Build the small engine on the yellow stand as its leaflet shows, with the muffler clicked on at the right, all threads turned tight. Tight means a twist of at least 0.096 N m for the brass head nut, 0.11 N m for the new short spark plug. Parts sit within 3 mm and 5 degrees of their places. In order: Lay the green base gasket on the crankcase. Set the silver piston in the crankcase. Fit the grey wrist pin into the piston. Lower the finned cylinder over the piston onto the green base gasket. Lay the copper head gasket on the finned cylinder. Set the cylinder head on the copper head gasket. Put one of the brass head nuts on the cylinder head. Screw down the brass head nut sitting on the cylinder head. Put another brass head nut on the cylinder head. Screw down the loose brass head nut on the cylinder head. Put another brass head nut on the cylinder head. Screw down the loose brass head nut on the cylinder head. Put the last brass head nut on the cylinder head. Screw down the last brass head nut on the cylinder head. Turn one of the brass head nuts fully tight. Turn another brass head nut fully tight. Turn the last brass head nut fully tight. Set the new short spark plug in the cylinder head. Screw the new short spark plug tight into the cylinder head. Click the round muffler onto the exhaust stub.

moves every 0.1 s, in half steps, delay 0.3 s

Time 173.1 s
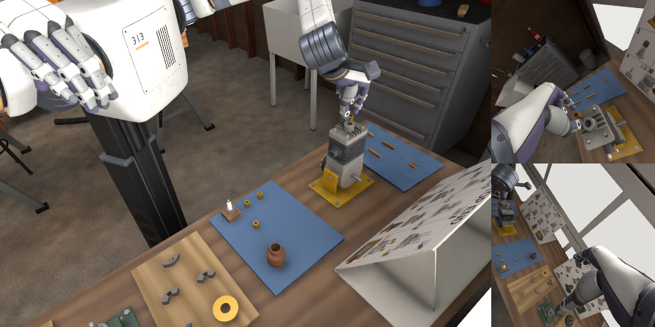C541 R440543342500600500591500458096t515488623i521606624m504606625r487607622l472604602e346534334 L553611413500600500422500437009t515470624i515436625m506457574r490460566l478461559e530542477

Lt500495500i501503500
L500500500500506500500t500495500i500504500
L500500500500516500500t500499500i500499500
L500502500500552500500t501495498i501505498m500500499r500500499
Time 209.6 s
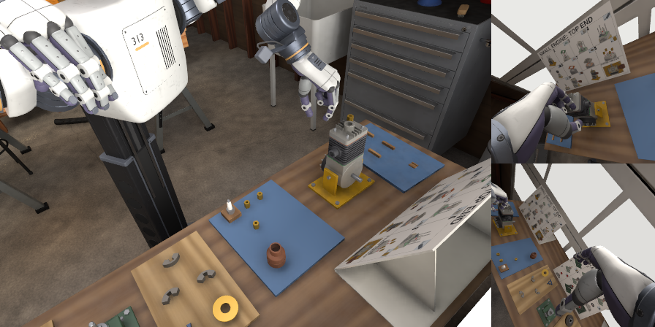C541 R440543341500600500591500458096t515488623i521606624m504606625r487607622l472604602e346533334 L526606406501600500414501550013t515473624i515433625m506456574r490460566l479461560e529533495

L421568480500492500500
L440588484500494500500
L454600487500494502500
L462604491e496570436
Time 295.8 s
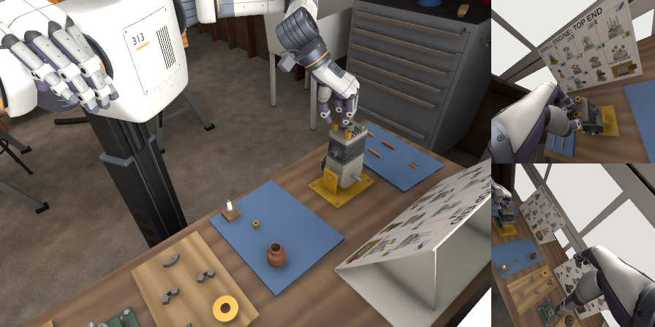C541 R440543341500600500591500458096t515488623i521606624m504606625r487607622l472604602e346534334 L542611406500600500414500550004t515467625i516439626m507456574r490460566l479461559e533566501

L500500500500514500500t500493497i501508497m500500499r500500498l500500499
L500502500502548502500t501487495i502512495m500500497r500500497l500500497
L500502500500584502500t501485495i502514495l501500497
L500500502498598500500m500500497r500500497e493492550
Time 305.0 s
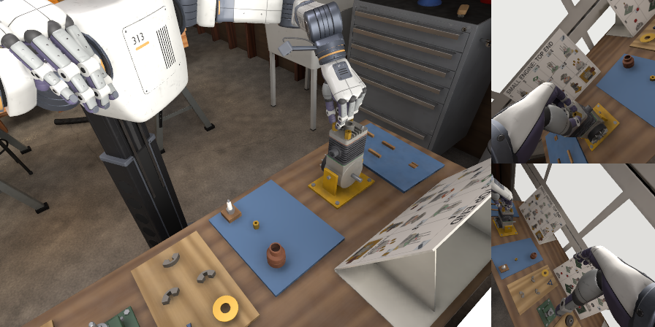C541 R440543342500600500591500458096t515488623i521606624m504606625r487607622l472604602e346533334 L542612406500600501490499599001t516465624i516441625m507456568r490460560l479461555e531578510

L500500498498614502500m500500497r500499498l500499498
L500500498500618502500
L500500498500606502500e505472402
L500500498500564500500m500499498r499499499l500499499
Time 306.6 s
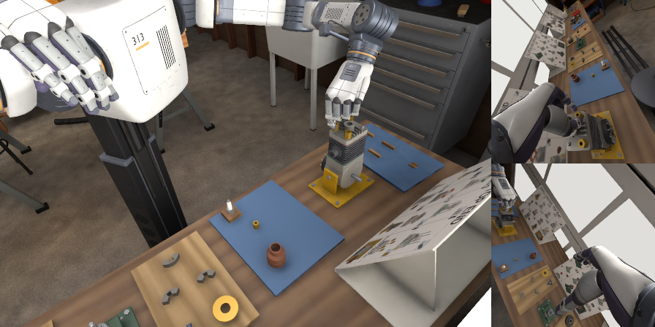C541 R440543341500600500591500458096t515488623i521606624m504606625r487607622l472604602e346533334 L543610406500600501545499589007t517468624i516438625m507455562r490458556l478459551e532577501

L498502498500400500500t498501500m500501508r500500505l500500504e494522514
L498502500500398500500i499499500m500501504r500500503l500500503e492552486
L500504500500392498500r500500502
L502506500500386498500t499501501m499500502r500500502l500500502
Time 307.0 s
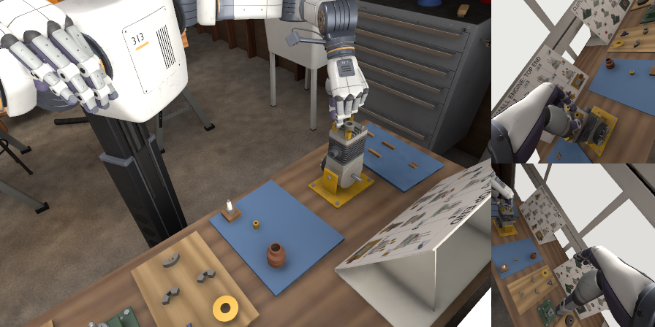C541 R440543341500600500591500458096t515488623i521606624m504606625r487607622l472604602e346533334 L542610406500600501475499597007t516469624i515437625m507456567r490460561l478461555e531576510

L500506498500406498500r500500502l501500502
L500502498500450500500r500500502
L500502500502486500500m500500502r500500502l501500502
L502502502502498500500m500500502
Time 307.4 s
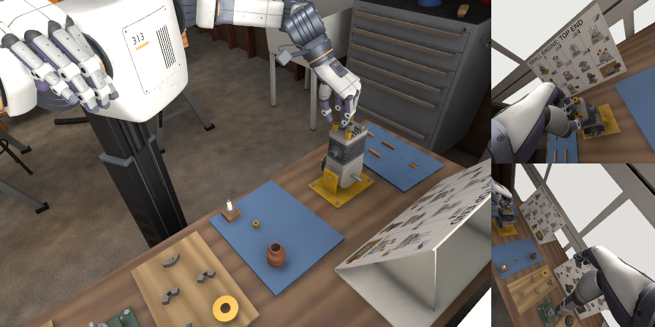C541 R440543342500600500591500458096t515488623i521606624m504606625r487607622l472604602e346533334 L542611406500600499417500555009t515470624i515436625m506457571r490459564l478461558e531582501

Lm500500502l500500501
Lm500500502
Lt500494500i500505500
L498504500500502500500
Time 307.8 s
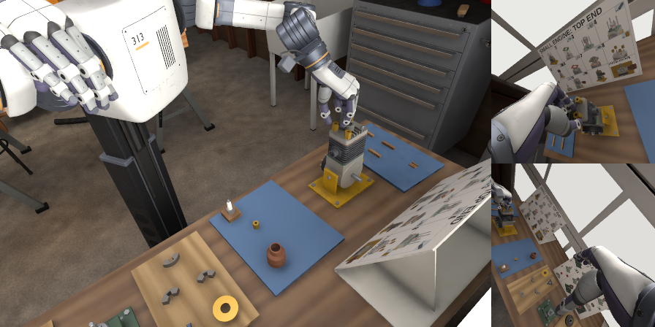C541 R440543342500600500591500458096t515488623i521606624m504606625r487607622l472604602e346533334 L542611406500600500413500550009t515470625i515436625m506457573r490459566l479461559e531582499

Lt500494500i500505500
L500504502500502500500t500498499i500501499
L502502500500504500500t501494498i501507498m500500499l501500499
L502502500500508500500t501489496i502512496m500500497r500500497l501500497
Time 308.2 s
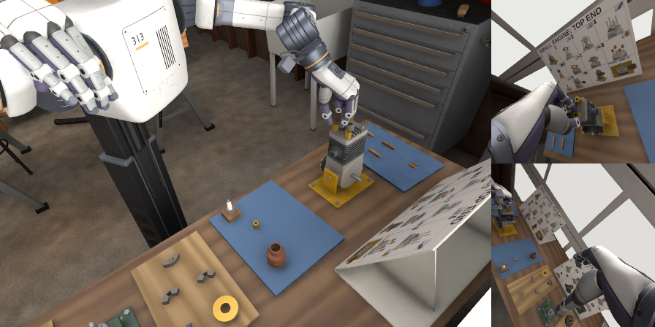C541 R440543341500600500591500458096t515488623i521606624m504606625r487607622l472604602e346533334 L542611406500600500414500550003t515466625i515439626m506457574r490459566l478461559e531582499

L502500500500532502500t501485495i502515495
L500502500502572502500i502513495m500500497r500500497l501500497
L500502500500600500500m500500497r500500497l501500498
L500500500498606500500m500500497l500500498e497486542
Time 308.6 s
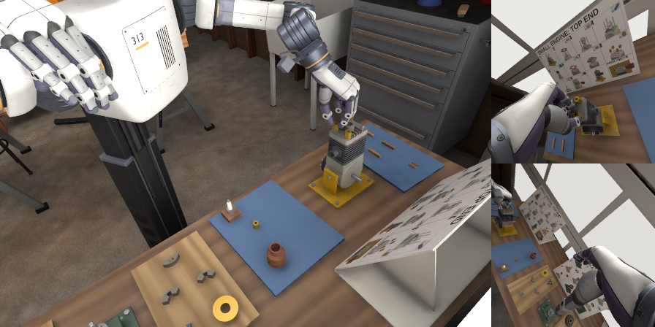C541 R440543341500600500591500458096t515488623i521606624m504606625r487607622l472604602e346533334 L542612406500600500419500559001t515465624i516441625m506457572r490460563l479461557e531582501

L502500500498602502500m500500497r500500497l500500498
L502500500498600502500
L502500498498600502500m500500497r500499497l500499498
L502500498500606500500
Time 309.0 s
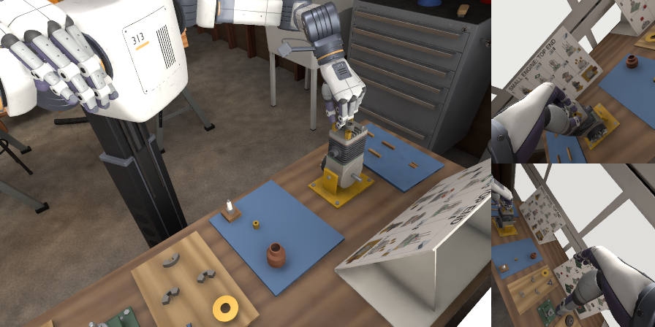C541 R440543342500600500591500458096t515488623i521606624m504606625r487607622l472604602e346533334 L542612406500600501485499599001t515465624i516441625m506456568r490460560l479461554e530580509

L500500498500612500500m500500497r500499498l500499498
L500500498500616502500
L500500498500612502500e505474402
L500500498500576502500m500499498r500499499l500499499
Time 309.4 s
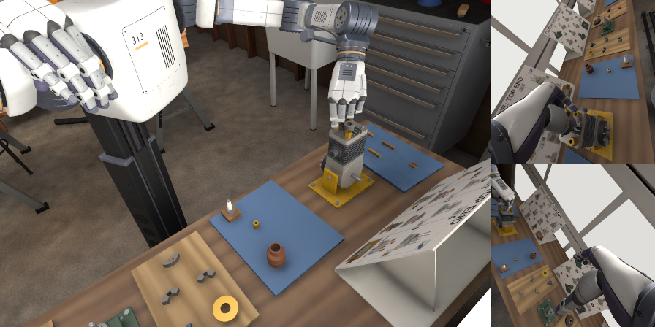C541 R440543342500600500591500458096t515488623i521606624m504606625r487607622l472604602e346533334 L542612406501600501548499588001t515465624i516441625m506456565r490459558l478460552e531581500

hold
L500500498500506500500
hold
L500500498
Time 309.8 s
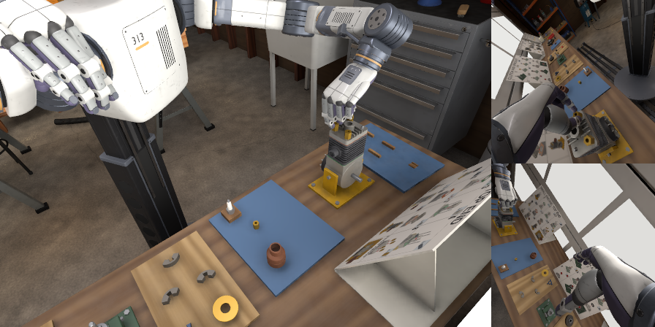C541 R440543341500600500591500458096t515488623i521606624m504606625r487607622l472604602e346533334 L542612406500600500586500551002t516465624i516441625m507455563r490458556l478458551e532578487

L500500498502500500500t500488496i502510497r500499500
L498498498502498500500t500496499i501504499
L498496498500488500500t500501500i500499500r500501500
L500494498500452500500t500503500i499497500r500501500
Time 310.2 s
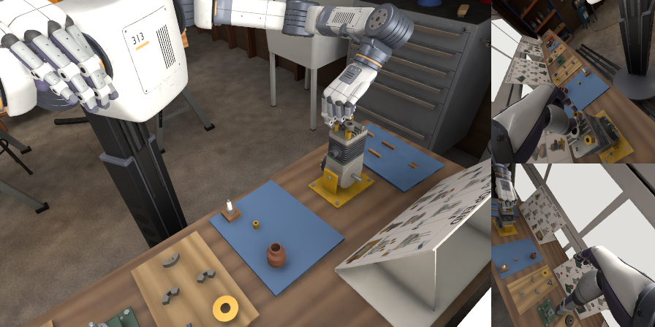C541 R440543342500600500591500458096t515488623i521606624m504606625r487607622l472604602e346533334 L542612406500600500586500550002t516465624i516441625m507455562r490458556l478458551e532578486

L500492500502412500500e502504580
L500492502500392500500e499498596
L500494504500388498500t500502500m500500502r500500502l500501501
L498498502500394500500t499502500i500499500m500501505r500500504l500501503
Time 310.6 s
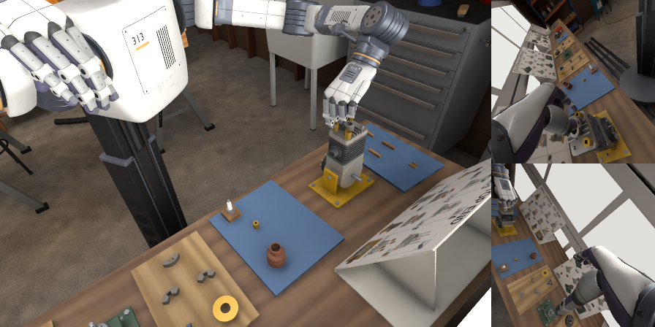C541 R440543341500600500591500458096t515488623i521606624m504606625r487607622l472604602e346533334 L543611405500600501566499575006t516468625i515439625m507455562r490458556l478458551e532578494

L498500500498396500500m500501508r500501503l501502504e493498546
L498502498498396500500i500499500m500500505r500501506l500500504e490532518
L500502500500392500500m500500503l500501502e490550488
L500504500500390500500m500500502r500500504l500500502
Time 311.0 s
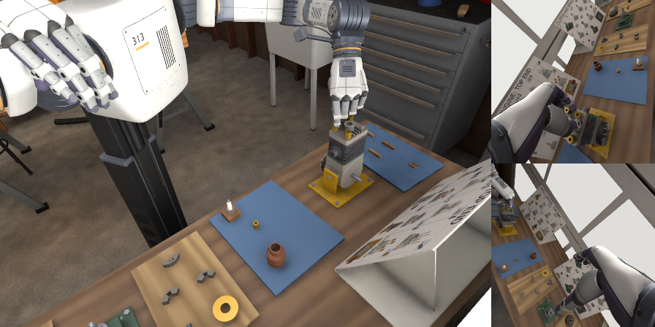C541 R440543342500600500591500458096t515488623i521606624m504606625r487607622l472604602e346533334 L542610406500600501497499600008t515470624i515437625m507457567r490459560l478460554e531577509

L500506500500384498500
L500506500500404498500m500500502r500500502l501500502
L500504498502446500500m500500502
L502502500502482500500m500500502l500500502
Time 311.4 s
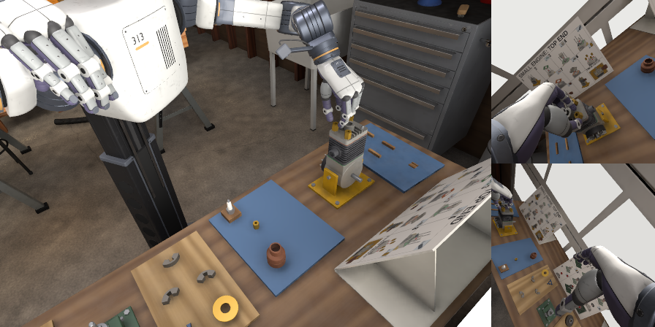C541 R440543342500600500591500458096t515488623i521606624m504606625r487607622l472604602e346533334 L542611406500600500428500569009t515470624i515436625m507457571r491459565l478460556e530584504

Lm499500502
L500500502
Lt500495500i500504500l501501501
L498504500
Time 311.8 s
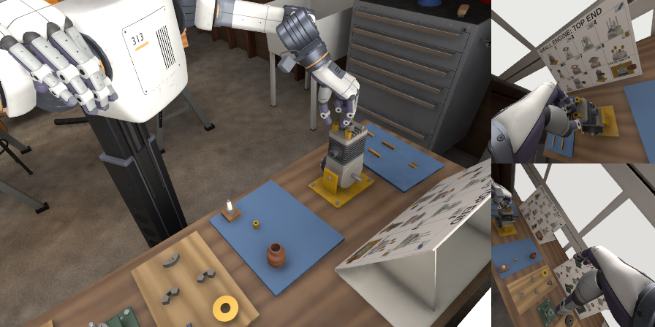C541 R440543341500600500591500458096t515488623i521606624m504606625r487607622l472604602e346533334 L542611406500600500413500550009t515470624i515436625m506457573r491459566l478460559e530585499

L500506500502502500500t500495500i500504500
Lt500495500
L502500500500504500500t500498499
L500500500500506500500t500493498i501507498m500500499r500500499l500499499
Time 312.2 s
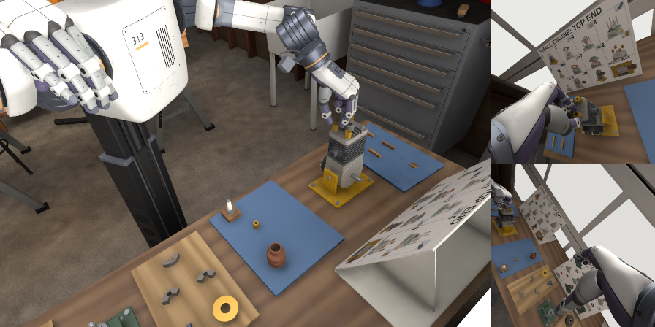C541 R440543341500600500591500458096t515488623i521606624m504606625r487607622l472604602e346533334 L542612406500600500414500550003t515466625i515439625m506457574r491459566l479461560e530585499

L502502500500528500500t501488496i502512496m500500497r500500497l500500497
L500502500500568502500t501486495i502514495
L500500500500598502500t501485495m500500497r499500497l501500497
L500500500498608502500m500500497r499500497e499482544
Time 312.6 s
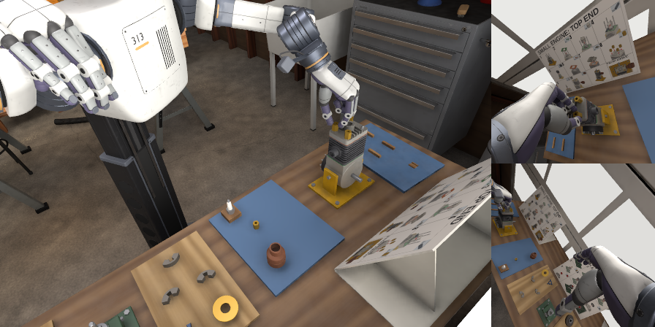C541 R440543341500600500591500458096t515488623i521606624m504606625r487607622l472604602e346533334 L542612406500600501418500558002t515465624i516440625m506457573r491459565l479461558e530585500

L502500500498608502500m500500497r500500497l501499498
L502500500498606500500m500500497r500500497l500500498
L500500498498604500500
L500500498500608502500m500500497r500499497l500500498
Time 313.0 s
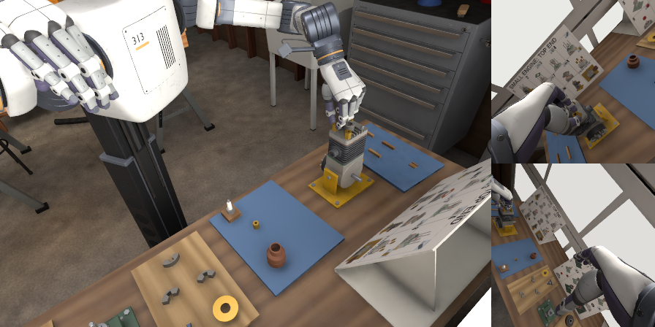C541 R440543342500600500591500458096t515488623i521606624m504606625r487607622l472604602e346533334 L542612406500600501485499599001t515465624i516441625m506456569r490460561l479460555e530582509

L500500498500614502500
L500500498500616502500m500500497r500499498l500499498e506484408
L500500498500610502500e505470404
L498500498500570500500m500499498r500499499l500499499
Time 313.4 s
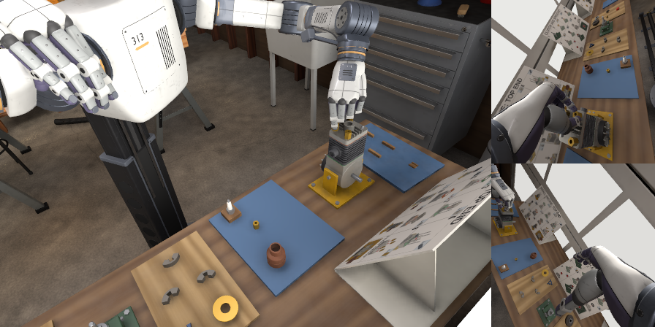C541 R440543342500600500591500458096t515488623i521606624m504606625r487607622l472604602e346533334 L542612406500600501559500581001t515465624i516441625m506456565r490459558l479460552e531582499

L498500498500530500500
hold
Lr499499499l500499499
Lt500489497i501510497l500499500
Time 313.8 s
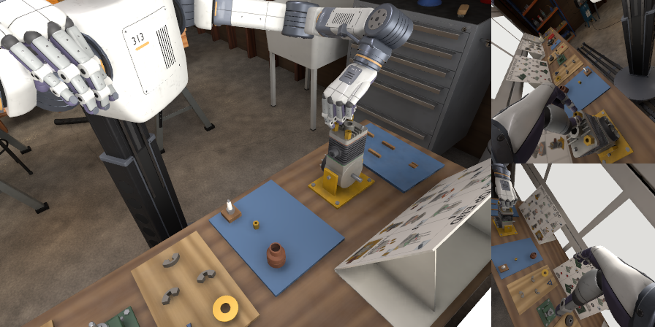C541 R440543341500600500591500458096t515488623i521606624m504606625r487607622l472604602e346533334 L543612406500600500586500551002t516465624i516441625m506455563r490458557l478459551e532579486

L498498498502496500500t500496499i500503499r500500499
L498496498500486500500t500501500i500499500r501501501l500501501
L500494498500448498500t501503500i500497500
L500492500500410498500i499496500e502506584
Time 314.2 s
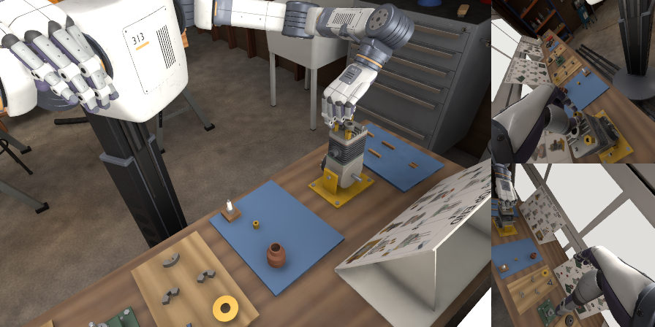C541 R440543342500600500591500458096t515488623i521606624m504606625r487607622l472604602e346533334 L542612406499600501586500551003t516466625i516441625m506455563r490457556l478458551e532578486

L500492504500390500500t500501499i500498500
L500494504500390500500
L500498502500392500500t499502500i500499500m500500502r500501502l501500502
L498500500500398500500t499501500m500500504r499500504e493502544
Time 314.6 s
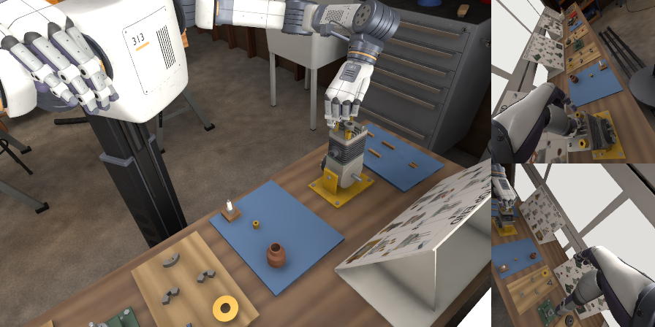C541 R440543341500600500591500458096t515488623i521606624m504606625r487607622l472604602e346533334 L542611406500600501549499587007t516469625i515438625m506455563r491458557l478459552e532579500

L498502500500396500500m500503506r499501503l501501505e490532514
L500502500500390500500m500501507r499499504e492540488
L502504500500388498500m500499504r500500504l500500502
L500506498500386498500m500499504l500500502
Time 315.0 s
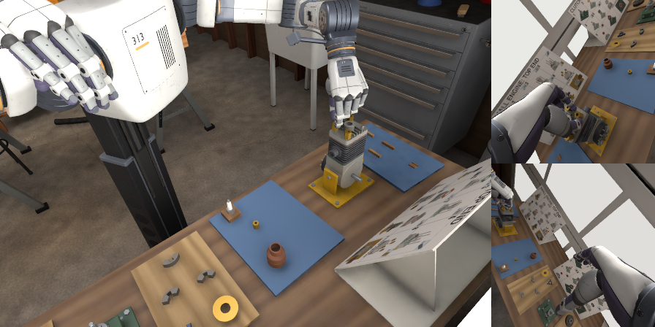C541 R440543341500600500591500458096t515488623i521606624m504606625r487607622l472604602e346533334 L542610406499600501467499595008t515470624i515436625m506457568r490459561l479460555e530581509

L500504498500408498500r500500502l500501502e507494446
L500502498500448498500m500500502r500500502l500501502
Lm500500502
Lm500500501r500501501
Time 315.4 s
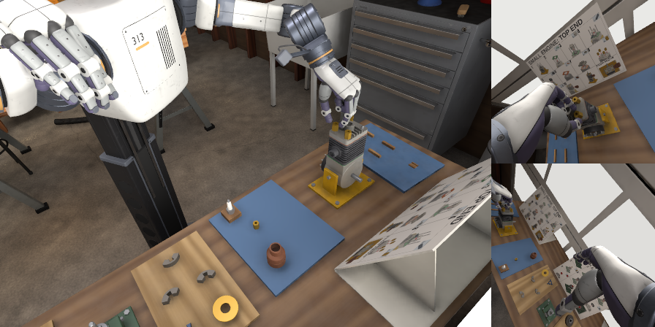C541 R440543342500600500591500458096t515488623i521606624m504606625r487607622l472604602e346533334 L542611406500600500417500556008t515470624i515436625m506457573r490459564l479461558e530585500

hold
hold
L500502500t500496500i500504500
L500504498500502502500
